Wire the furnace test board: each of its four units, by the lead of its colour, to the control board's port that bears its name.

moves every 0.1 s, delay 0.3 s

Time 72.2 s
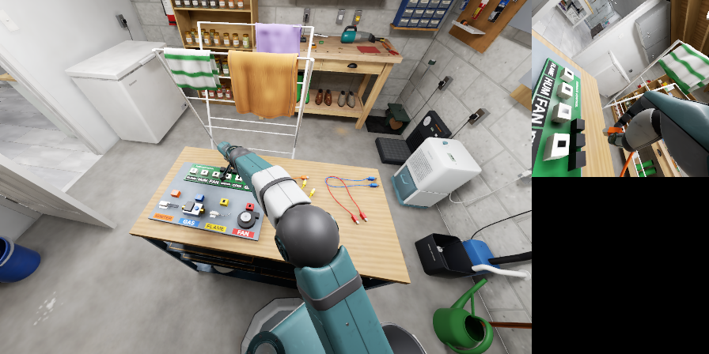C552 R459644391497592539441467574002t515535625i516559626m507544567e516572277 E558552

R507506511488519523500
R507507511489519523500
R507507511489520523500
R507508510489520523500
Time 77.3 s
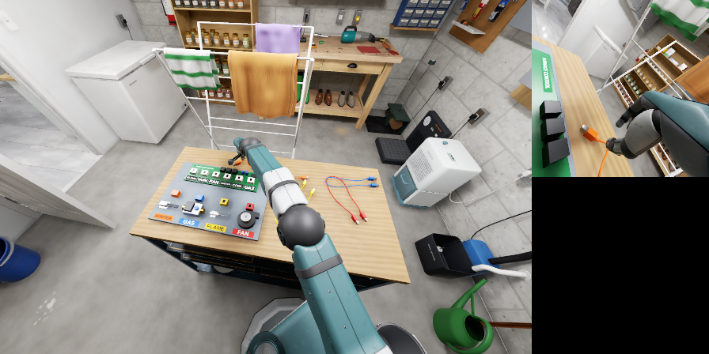C552 R469655405498597524456478587013t515527624i515567625m506543575e518593288 E558552

hold
R493508501500499500500
R487516501
R487521502500499500500
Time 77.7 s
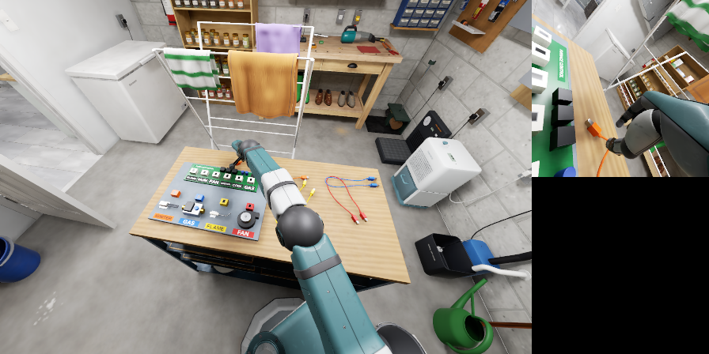C552 R469657404503596526449479583013t515527624i515567625m506543575e518594288 E558552

R491520502500499500500
R496517501t501504499i501496499m500500499
R498513501t500502500i500498500
R500507500t500503500i500497500
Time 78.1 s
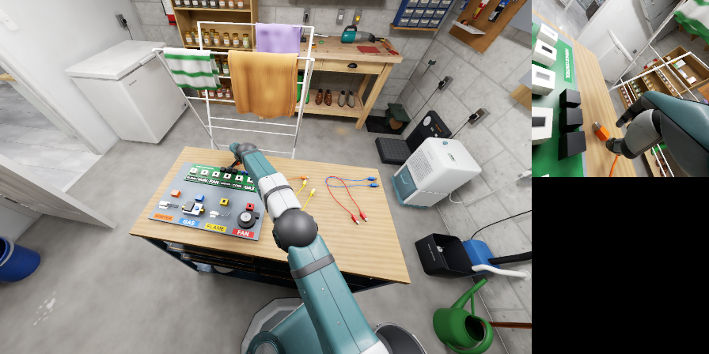C552 R465662405503596526448479583013t515527624i515567625m506543575e516601289 E558552

Rt500505499i500495499m500500497
Rt500506499i501493499m500500497
Rt501504499i501496499m500500497
R500500500t500503499i500497499m500500497
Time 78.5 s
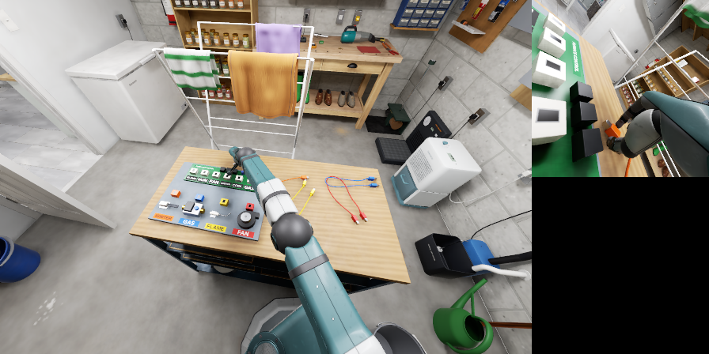C552 R464668405503596526447479582010t515529624i515565625m507543574e515606290 E558552

Rt500503499i500497499m500500497
Rm500500497
Rt500503500m500500497
Rm500500497
